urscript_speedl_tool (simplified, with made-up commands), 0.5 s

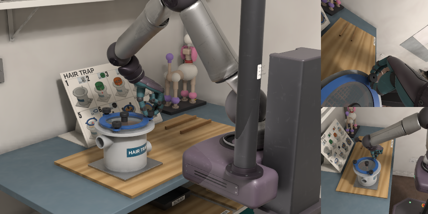R -35 490 1543, 0 100 1, 87 0 48, 19, tips 9 29 124, 24 63 125, 6 63 125, -10 41 58, -22 40 53. Base. Camera 685, 0 29 96, 100 0 0

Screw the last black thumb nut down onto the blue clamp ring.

speedl(in_tool([0.000, -0.002, -0.002, 0.00, -0.01, 0.95]), a=5)
rq_move(249)
set_thumb([0.008, -0.003, 0.003])
set_index([0.000, 0.000, 0.000])
set_middle([0.000, 0.000, 0.000])
set_ring([0.000, 0.002, -0.001])
set_little([-0.001, 0.002, -0.002])
set_base([0.000, 0.000, 0.000])
